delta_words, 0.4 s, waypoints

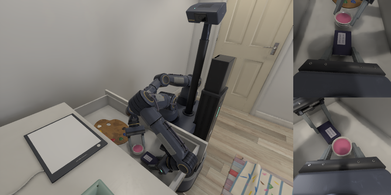R -32 674 554, 20 67 -71, -96 0 -27, 63. L 61 687 473, -55 69 47, 65 0 76, 59. Camera 710, 1 52 86, 100 -3 0

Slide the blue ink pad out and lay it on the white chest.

R down 12 tipaway 0 close 8 L right 2 up 57 near 4 ccw 7 close 8
